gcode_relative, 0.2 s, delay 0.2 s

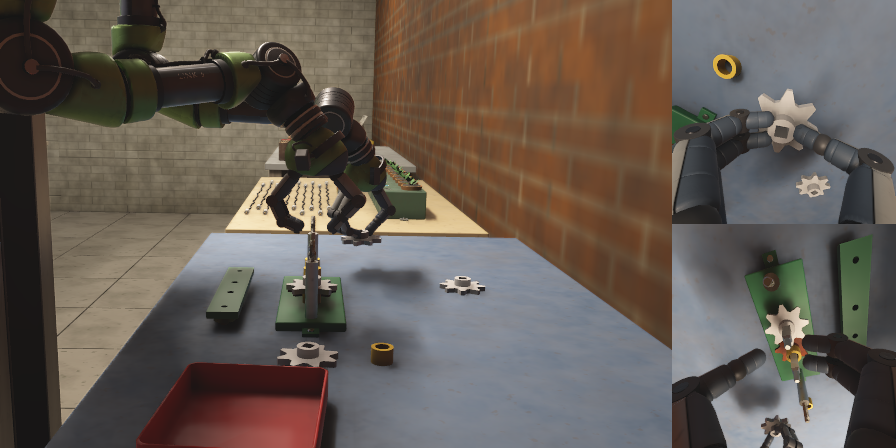R 383 -32 121, 0 0 -100, -99 15 0, 35, tips 0 -27 129, 12 25 130, -12 26 131. L 469 223 64, -1 0 -100, 86 51 -1, 18, tips 0 17 128, 12 -18 131, -12 -18 131. Base. Camera 388 -1014 320, 3 98 -18, 100 -2 2

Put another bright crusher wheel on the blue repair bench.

T1 G91 G1 X0.0 Y-0.8 Z-23.7 A0.0 B0.0 C0.0 S34.9
T2 G91 G1 X0.4 Y0.3 Z-9.4 A-0.3 B0.3 C0.9 S3.6
